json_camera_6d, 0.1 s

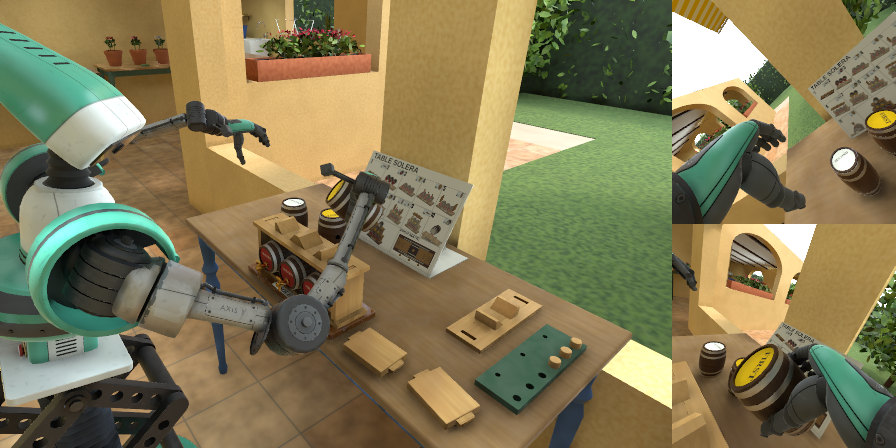R 49 -55 1117, -23 53 82, 35 -74 58, 88, tips 15 -6 125, 21 98 125, 4 97 125, -13 96 122, -28 93 108. L -252 -224 1338, 22 65 73, -68 64 -37, 81, tips 15 1 125, 21 -95 126, 4 -95 126, -13 -95 122, -27 -95 107. Base. Camera 712, 2 -90 -44
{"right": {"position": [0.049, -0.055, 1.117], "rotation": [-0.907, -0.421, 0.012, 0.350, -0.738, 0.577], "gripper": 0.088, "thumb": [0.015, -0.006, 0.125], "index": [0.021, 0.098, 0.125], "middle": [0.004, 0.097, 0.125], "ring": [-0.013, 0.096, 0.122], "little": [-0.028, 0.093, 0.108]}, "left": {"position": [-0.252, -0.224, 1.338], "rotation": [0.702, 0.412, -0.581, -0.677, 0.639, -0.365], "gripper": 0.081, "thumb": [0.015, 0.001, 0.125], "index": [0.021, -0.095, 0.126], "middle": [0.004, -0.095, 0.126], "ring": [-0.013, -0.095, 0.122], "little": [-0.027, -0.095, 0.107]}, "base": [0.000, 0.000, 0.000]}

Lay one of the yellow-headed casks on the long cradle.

{"right": {"position": [0.029, -0.067, 1.114], "rotation": [-0.961, -0.277, -0.019, 0.204, -0.750, 0.629], "gripper": 0.073, "thumb": [0.017, 0.040, 0.125], "index": [0.021, 0.073, 0.126], "middle": [0.004, 0.081, 0.124], "ring": [-0.012, 0.089, 0.122], "little": [-0.028, 0.093, 0.108]}, "left": {"position": [-0.252, -0.224, 1.338], "rotation": [0.702, 0.411, -0.581, -0.677, 0.639, -0.365], "gripper": 0.081, "thumb": [0.015, 0.001, 0.125], "index": [0.021, -0.095, 0.126], "middle": [0.004, -0.095, 0.126], "ring": [-0.013, -0.096, 0.122], "little": [-0.027, -0.095, 0.108]}, "base": [0.000, 0.000, 0.000]}
